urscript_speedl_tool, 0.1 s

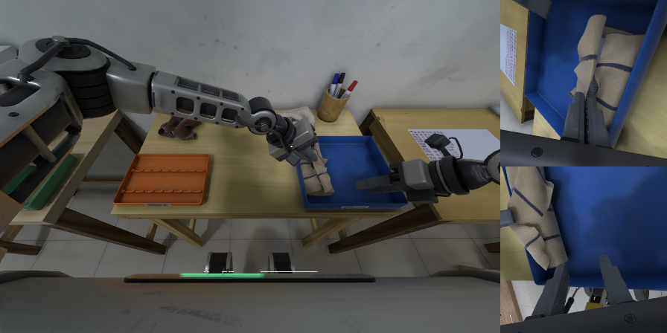R 292 374 189, -48 84 26, 87 50 0, 38. L 171 374 281, 72 69 0, -69 72 0, 2. Base. Head 0 56. Camera 444, 0 83 56, 100 0 0

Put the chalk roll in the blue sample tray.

speedl(in_tool([0.000, 0.000, 0.000, 0.00, 0.00, 0.00]), a=5) # right
rq_move(168) # right
speedl(in_tool([0.000, 0.011, 0.000, 0.06, 0.00, 0.01]), a=5) # left
rq_move(255) # left
set_base([0.000, 0.000, 0.00])
set_head([0.00, 0.00])
